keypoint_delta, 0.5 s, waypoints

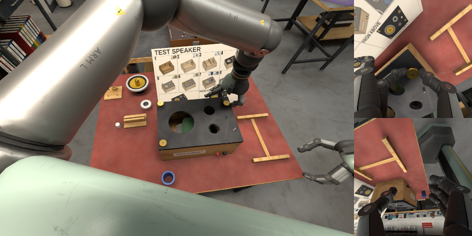R 427 510 145, -57 82 7, -12 0 -99, 70, tips 0 -45 145, 23 44 147, 0 43 147, -23 43 147. L 207 511 396, -1 100 1, 78 1 -62, 20, tips 0 19 144, 23 -86 142, 0 -18 146, -23 -87 141. Base. Camera 1473, 0 85 53, 100 0 0

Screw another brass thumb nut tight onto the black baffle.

R499500499501500505500500496t500500500i500500500m500500500r500501500 L498500497471499499531500500t500474487i500500500m500539477r500498499 B500500500
